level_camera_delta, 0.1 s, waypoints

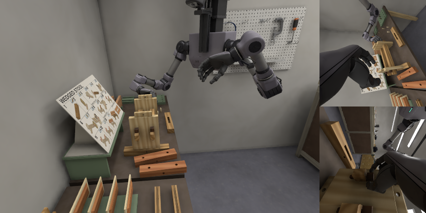R -81 461 1075, 11 55 -83, 97 -23 -3, 17, tips 15 24 124, 22 69 125, 5 43 71, -11 40 63, -27 38 58. L 207 211 754, -65 70 -30, 42 0 -91, 46, tips 15 -16 124, 23 -77 125, 5 -77 125, -14 -78 122, -35 -78 109. Base. Camera 1416, -2 40 91, 100 5 0

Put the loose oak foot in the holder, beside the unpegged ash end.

R500500500499500499501t500500500i501501500m500501503r500500502l500500502 L500500500501500500499t500500500i500500500m500500500r500500500l500501500 B500500501
